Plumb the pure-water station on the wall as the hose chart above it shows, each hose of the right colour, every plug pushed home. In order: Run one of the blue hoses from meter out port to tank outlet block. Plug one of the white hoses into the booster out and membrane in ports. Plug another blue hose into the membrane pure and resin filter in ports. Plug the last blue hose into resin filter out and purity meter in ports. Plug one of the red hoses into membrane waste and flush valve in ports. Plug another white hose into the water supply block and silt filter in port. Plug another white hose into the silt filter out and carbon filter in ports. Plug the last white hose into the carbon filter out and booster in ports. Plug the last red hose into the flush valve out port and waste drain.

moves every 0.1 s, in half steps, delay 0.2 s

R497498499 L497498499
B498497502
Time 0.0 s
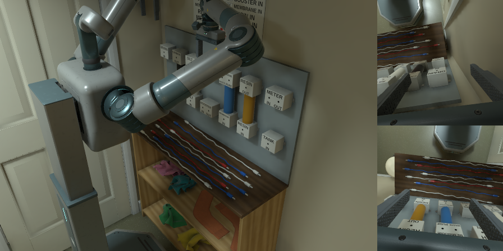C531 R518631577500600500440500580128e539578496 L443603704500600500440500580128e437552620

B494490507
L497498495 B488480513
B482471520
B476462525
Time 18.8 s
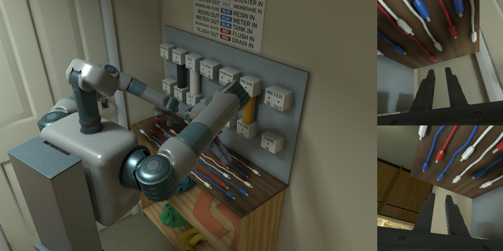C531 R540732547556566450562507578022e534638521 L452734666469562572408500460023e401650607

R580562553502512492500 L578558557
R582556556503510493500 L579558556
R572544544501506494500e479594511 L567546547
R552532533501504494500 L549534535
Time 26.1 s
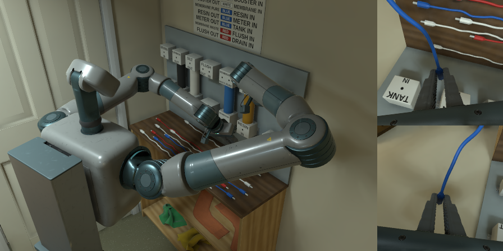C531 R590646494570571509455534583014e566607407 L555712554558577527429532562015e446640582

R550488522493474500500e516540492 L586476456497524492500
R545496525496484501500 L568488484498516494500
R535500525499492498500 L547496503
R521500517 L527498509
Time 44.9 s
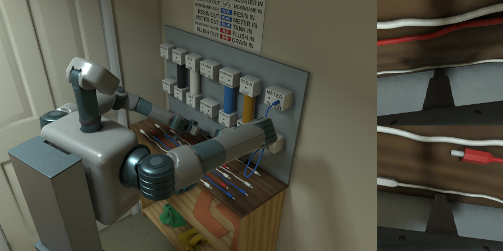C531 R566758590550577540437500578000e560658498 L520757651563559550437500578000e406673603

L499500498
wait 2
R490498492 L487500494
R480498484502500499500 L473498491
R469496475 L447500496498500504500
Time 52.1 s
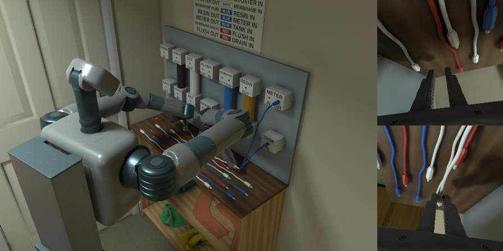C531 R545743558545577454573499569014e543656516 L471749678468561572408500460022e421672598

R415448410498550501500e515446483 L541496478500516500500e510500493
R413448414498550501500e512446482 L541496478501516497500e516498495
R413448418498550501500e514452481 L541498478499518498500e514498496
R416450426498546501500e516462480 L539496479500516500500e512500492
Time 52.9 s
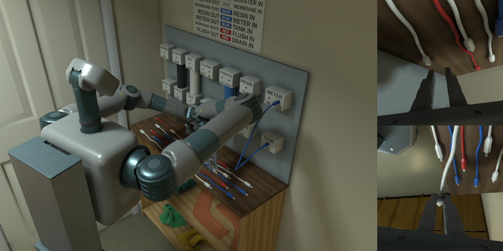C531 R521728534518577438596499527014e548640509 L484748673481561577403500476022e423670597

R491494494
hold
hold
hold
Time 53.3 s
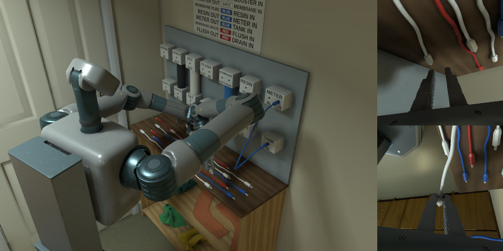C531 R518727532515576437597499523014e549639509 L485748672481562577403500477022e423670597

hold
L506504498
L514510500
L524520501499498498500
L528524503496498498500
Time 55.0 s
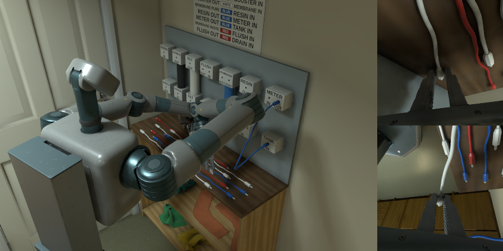C531 R519727532515576437597500523014e549639509 L490758674485576563403501475015e430676592

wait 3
L497490495504500502500
L495480492511500502500
L485464484518500505500
R498498497 L470452472520500506500
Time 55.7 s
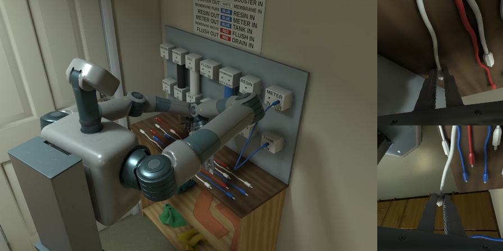C531 R519727532515576437597500523014e549639509 L490758673484576563403500475015e430676593

R496498493500498500500 L449444454517502504500
R490498488500492500500 L428444437509504503500
R483498478501486502500 L411448422501508502500
R475498469501478502500 L400452412494512502500
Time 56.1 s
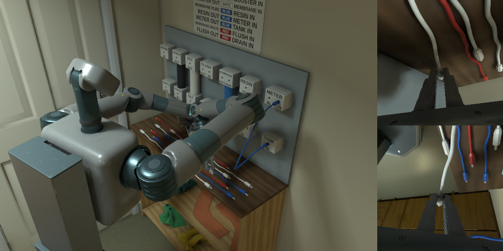C531 R518727532516576437597500524014e549639509 L485751669483568571403501476015e419668599

R472498461500472500500 L396456406490514499500
R467498457500470500500 L395456404487516499500
R466498458500468500500 L395458401486516500500
R466498458498468501500 L395458401486518500500
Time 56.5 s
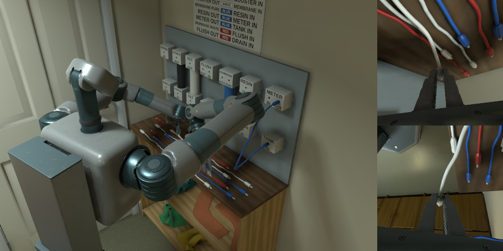C531 R515727527523577440594500535014e548638509 L470743656489569571401501483015e398659607

R469496463498466501500 L404458403487518502500
R475490469498466501500 L414456408488520500500
R492478481500462500500e484474508 L443452420491522501500
R510464493501458502500 L474448434494524502500
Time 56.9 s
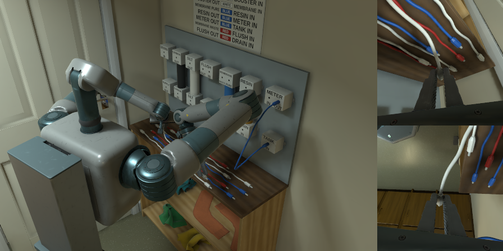C531 R509727521533576445585500552014e546637511 L454737640496574567400501494015e378652609

R526450507501454502500 L505442449497526502500
R535442518500452500500e488432489 L526438459498528501500
R540436524500450500500e481416486 L538436463498528501500
R538434530499450498500e483420485 L541436464498528501500
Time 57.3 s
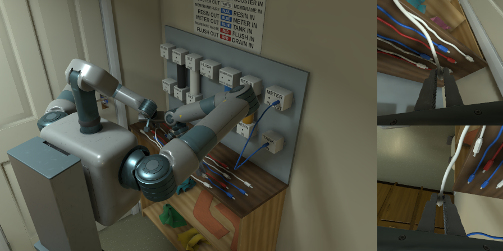C531 R511722521545577454571500570014e544629511 L450729630505576565400500507015e371646609

R533434533500450500500e490430478 L543436463500530500500
R530434535500448500500e500444474 L542436461500530500500
R527434537500448500500e503452472 L542436458500530500500
R523434540500448500500e502450470 L542436458500530500500
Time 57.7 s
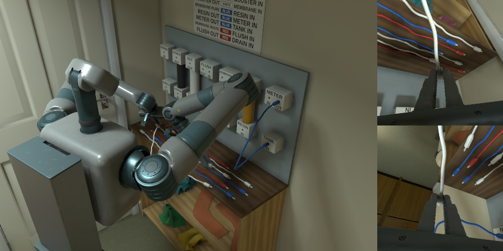C531 R517712526556577468549500587014e542617507 L457719625515577563403500523015e370640608

R519434540500450500500e490432466 L541436457500530500500
R515432541500450500500e486424464 L541436457500530500500
R509436544502448499500e489434462 L541438457500530500500
R508440549502448499500e502454463 L546442461500530500500
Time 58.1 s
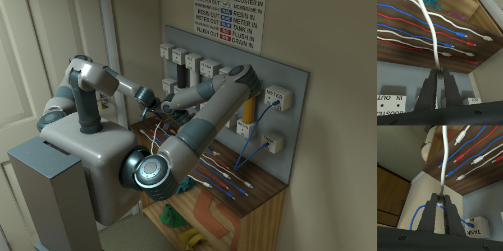C531 R521701533562577485522501598014e541607502 L463709619525577559408500539015e370634607

R515456560500448500500e514476467 L561458472500530500500
R524472570500448500500e524494470 L576474489500530500500
R533494584500450500500 L594494506500530500500
R539508594500448500500e545538481 L606508517499530498500e554508503
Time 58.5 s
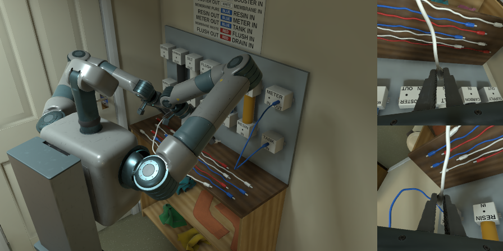C531 R522693541564577504493501600014e542601496 L471701613534577554415500553015e372629606

R540516598500448500500e548548483 L613514524499530498500
R538518599503448501500 L616518527499530498500
R538520595503450501500 L613518527502528499500
R537520590503454501500 L608520530502526499500
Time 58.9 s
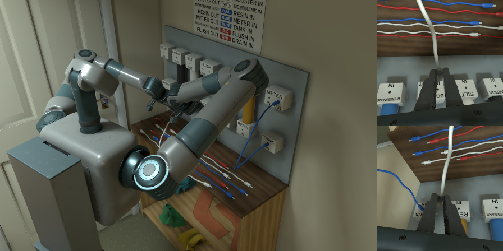C531 R528694556560578521466502594014e548606494 L488702616542577547425500566015e381631607

R540522579502464499500 L594520532502522499500
R539520568502474499500 L581518533501516497500
R533514548 L557514530
R525508531 L537508521
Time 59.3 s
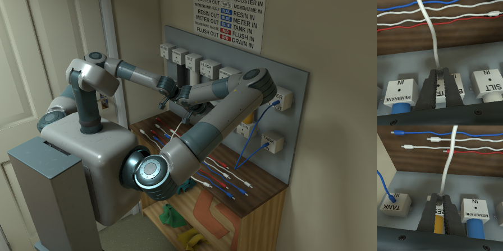C531 R534697571553577534445501583014e553612492 L505706622548578541435500576015e392634606

R514502515 L519502511
hold
hold
hold
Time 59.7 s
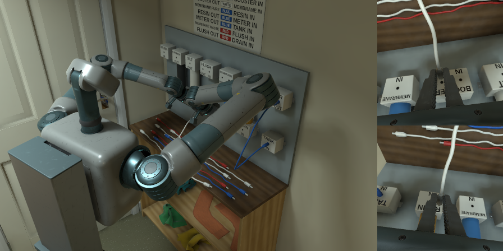C531 R538699576552577537441501581014e555614491 L511708625550577540437500578015e395636606

hold
hold
hold
hold
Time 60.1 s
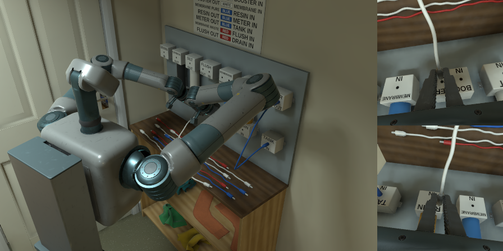C531 R539699576552577537441501581014e555614491 L511708625550577540437500578015e395636606

L503498501
L508498505
L513498508
L515498512
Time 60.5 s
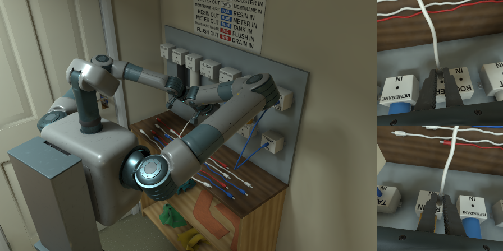C531 R539699576552577537441501581014e555614491 L512708625550577540437500578015e396636606

L518498512503500501500
L518498512
L517498511
L515496512
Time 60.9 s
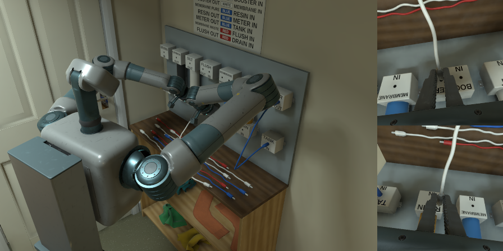C531 R539699576552577537441501581014e555614491 L514708628550577540437500578015e398637606

L511498510
hold
hold
hold
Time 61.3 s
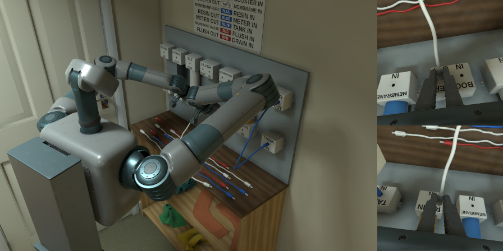C531 R538699576552577537441501581014e555614491 L516708629549577540438499578015e400637605

L507496507
L512496511502500496500
L516494514
L518494517504500495500
L518494517503500498500
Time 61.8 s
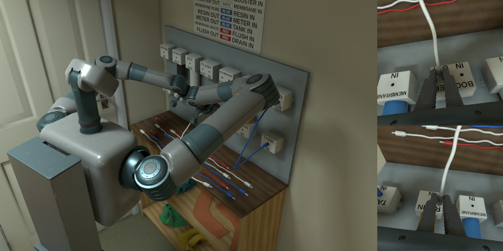C531 R538699576552577537441501581014e555614492 L516708629549577540438500578015e400637605

L516494514503500498500
L505496504502500499500
L499498498
L498500497501500497500
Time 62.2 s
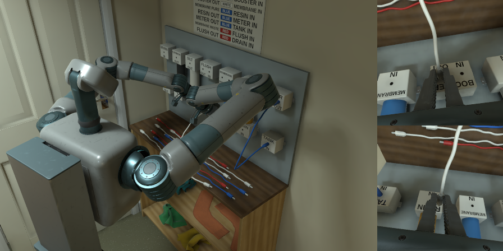C531 R538699576552577537441501581014e555614492 L517708630549578539438500578015e402637605

L497500495
L498500494500500500500
hold
hold
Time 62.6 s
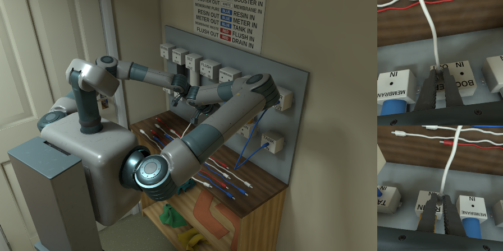C531 R539699576552577537441501581014e555614491 L517708630549577540438500578015e401637605

hold
hold
L499498498
L501498502500500500510
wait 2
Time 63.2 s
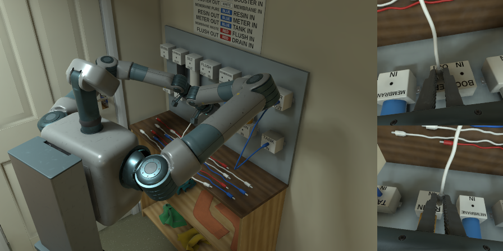C531 R539699576552577537441501581014e555614491 L517708630549577540438500578015e401637605

hold
hold
hold
L497486495
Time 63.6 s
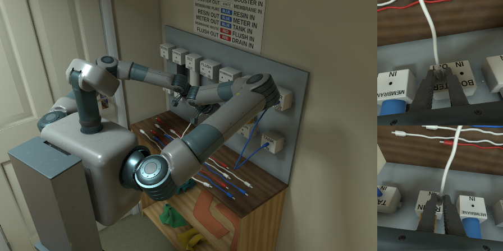C531 R539699576552577537441501581014e555614491 L518708630549577540437500578025e401637605

R499498498 L490476492e494486499
R497500502 L475460490e478472500
R493500507 L452448493500496500500
R488502515501498502500 L422444498500492500500
R482504524 L395448504500488500500
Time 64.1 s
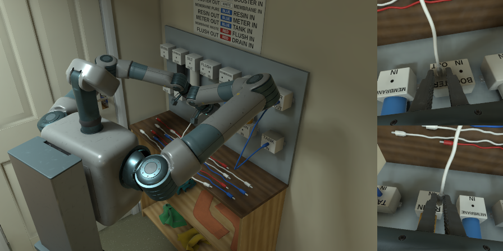C531 R539699576552577537441501581014e554614492 L516704629549577540437500578025e398633605

R479508530 L377454509500486500500
R475510535 L365460512500482500500
R472510542e471512543 L358472513500474500500
R468512547e467514548 L353480512498468501500
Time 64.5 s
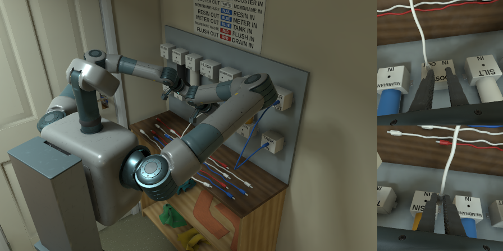C531 R536701580551577538441500580014e552616496 L500696630547577543433500574025e382628606

R467512552e462516551 L352490510498462501500
R466514553 L351494509498458501500
R467516555 L353498505501456502500e419496489
R473518553 L362498501501458502500e425496487
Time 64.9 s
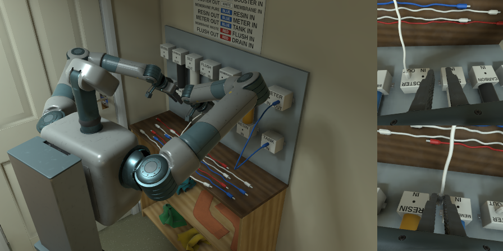C531 R531703588551578537441500580014e546618504 L477693632539577550421500561025e364627605

R487520549 L387498499501466502500
R501520542 L418498498499476503500
R512514533 L451498498499484503500
R517510522
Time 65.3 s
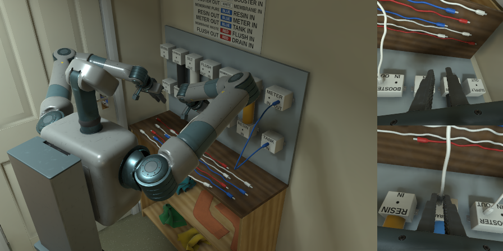C531 R527706597551577537441500580014e541622510 L456693633528577558410500543025e353627603

hold
L498498497
L499498496500500500500
R501498497
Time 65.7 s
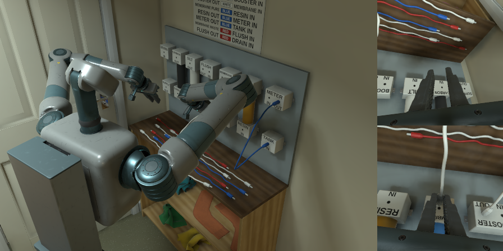C531 R530708601551577538440500580014e541624511 L451693633524577559408500539025e352627603

L501498497
hold
hold
hold
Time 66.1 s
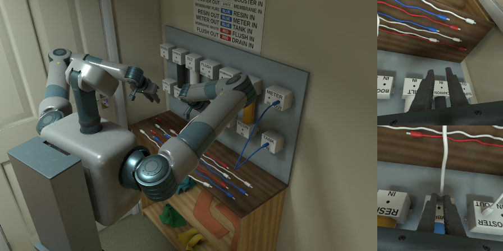C531 R530708601551577538440500580014e541624511 L451693633525577559408500539025e352627603

R502498496 L502498496
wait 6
R504498499500498500500
R508498505502496499500
R513498508
R517498511
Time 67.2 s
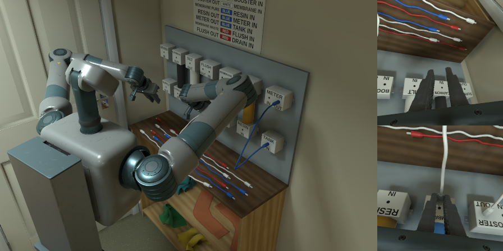C531 R530708601551577538440500580014e542624511 L452693633525577559408500539025e352627603

R518498512
R518498512
R518498512
R515498509 L501496497
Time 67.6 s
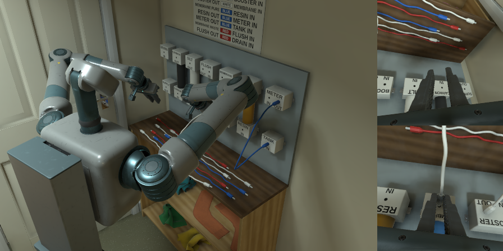C531 R533708604550577539439500579014e542625511 L452693633525577559408500539025e352627603

R514498507
hold
hold
hold
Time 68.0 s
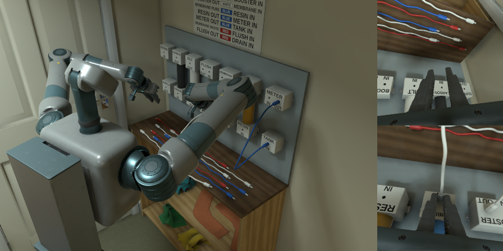C531 R534708605550577539439500579014e542625511 L451693633525577559408500539025e352627603

R512496504
R519496507502502496500
R524494511504502495500
R528494513
R530492514
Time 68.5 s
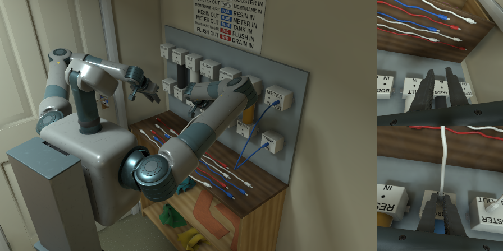C531 R534708605550578538439500579014e542626511 L451693633525577559408500539025e352627603

R525494510
R511496502502500499500
R501498497502500499500
R497498495500500500500
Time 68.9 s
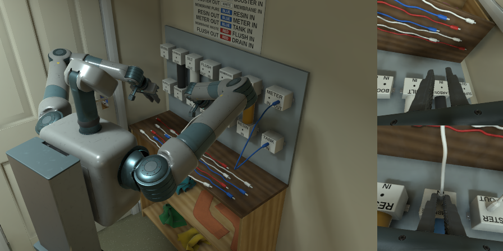C531 R535708606550578539439500579014e542626511 L451693633525577559408500539025e352627603

R497500495
hold
hold
R501498497500502500500
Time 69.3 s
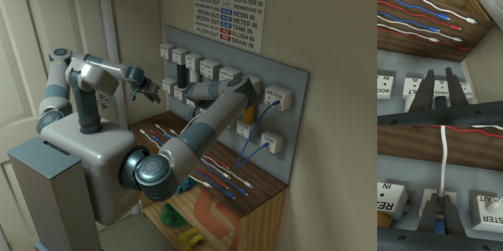C531 R535708606550577539439500579014e542625511 L452693633525577559408500539025e352627603

R503496498500502500510
hold
hold
hold
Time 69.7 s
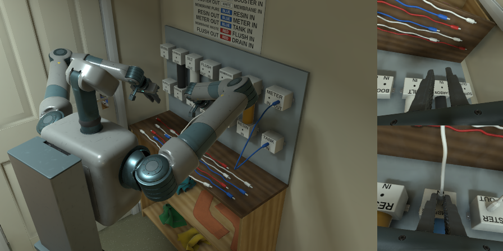C531 R535708606550577539439500579024e542626511 L452693633525577559408500539025e352627603

hold
hold
R497488495
R495478492 L501498497
R493464478500506500500 L496502498500496500500
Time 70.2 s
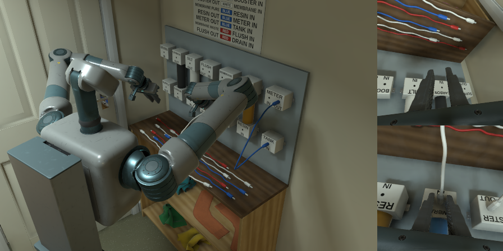C531 R536708606550577538439500579024e542625511 L452693633525577559408500539025e352627603

R494456466500512500497 L492508498500492500497
R500460445500524500500 L484518498500484500500
R509468430500534500500 L479528497500476500500
R515480416500544500500 L473534496500470500500
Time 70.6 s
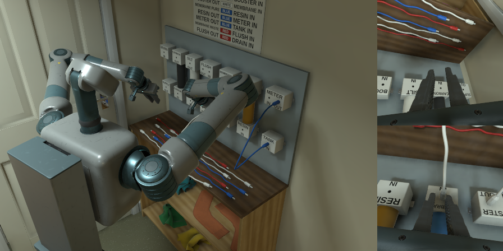C531 R535702602552577536444500583021e542621509 L450694634522577559406500535022e352627603

R518484410500548500500 L471538495501466502500
R517492405500550500500e497482495 L468540495501464502500
R519502401499552498500 L470544494501464502500
R524520398499552498500 L472550494502464499500
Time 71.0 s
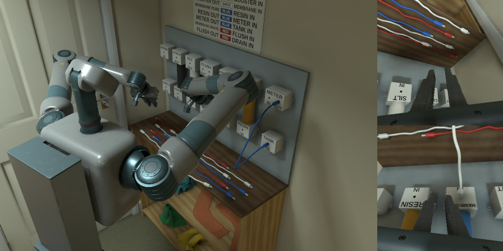C531 R537699589559577522465499594021e542618508 L446700633512577562402500519022e357630605

R532538398499552498500 L476556496502464499500
R538558397500552500500 L481562496500464500500
R541570397500552500500 L485564495501464502500e554530513
R538576397500552500500 L487566494501464502500
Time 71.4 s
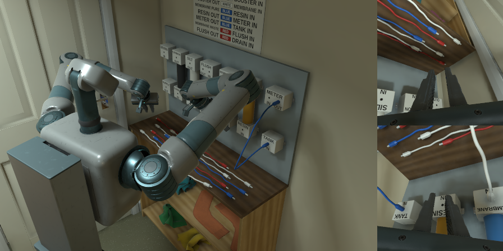C531 R541704573564577505493499600021e544619506 L442709633499577564400500499022e363634607

R533578397499552498500 L487566492501464502500
R530578399499552498500 L487568492500466500500
R524578401499552498500 L486568490500466500500
R519578401500552500500 L487568487500466500500
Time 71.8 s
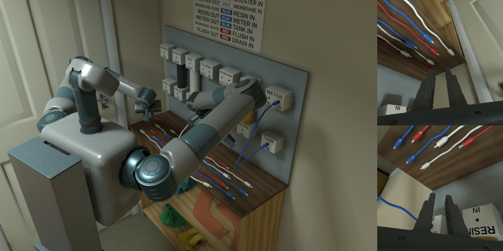C531 R547717557563577486522499598021e549627505 L440720632486577562402500479022e371640608

R515578402500550500500 L489568483500464500500
R512578404500550500500 L491566482502464499500
R508580406500550500500 L492566481502464499500
R507576415500550500500 L496564483501466502500
